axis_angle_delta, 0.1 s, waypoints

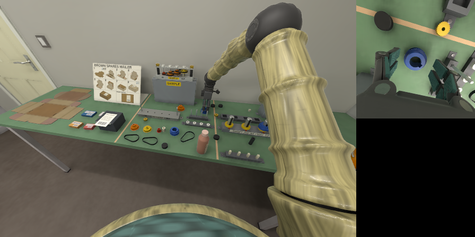R 902 -262 918, 0 0 -100, -96 26 0, 80. Base. Camera 135 -5 1456, 76 -4 -65, -5 -100 0

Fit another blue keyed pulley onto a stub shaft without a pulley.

position: 0.0 0.1 -2.2; rotation: 0.21 -0.86 -0.47 0.4
base: 0.0 0.0 0.0
